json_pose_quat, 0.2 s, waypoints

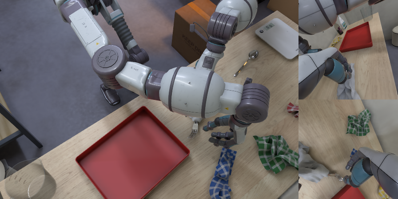R 904 -79 936, -53 -41 -74, 69 29 -66, 24, tips 21 36 154, 29 80 155, 6 80 155. L 728 4 935, -1 -1 -100, -59 81 0, 0, tips 22 -52 152, 31 -66 154, 6 -63 154. Base. Camera 1069 -467 1790, -41 29 -87, 58 82 0
{"right": {"position": [0.904, -0.079, 0.936], "rotation": [0.129, -0.490, -0.794, 0.335], "gripper": 0.024, "thumb": [0.021, 0.036, 0.154], "index": [0.029, 0.080, 0.155], "middle": [0.006, 0.080, 0.155]}, "left": {"position": [0.728, 0.004, 0.935], "rotation": [0.008, 0.312, -0.950, 0.002], "gripper": 0.000, "thumb": [0.022, -0.052, 0.152], "index": [0.031, -0.066, 0.154], "middle": [0.006, -0.063, 0.154]}, "base": [0.000, 0.000, 0.000]}

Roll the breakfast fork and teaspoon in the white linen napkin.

{"right": {"position": [0.901, -0.084, 0.940], "rotation": [0.104, -0.490, -0.821, 0.276], "index": [0.030, 0.081, 0.154], "middle": [0.006, 0.081, 0.154]}, "left": {"position": [0.729, 0.005, 0.936], "rotation": [0.024, 0.316, -0.948, 0.004], "thumb": [0.026, -0.078, 0.140], "index": [0.029, -0.046, 0.145], "middle": [0.006, -0.053, 0.149]}, "base": [0.001, 0.000, 0.000]}
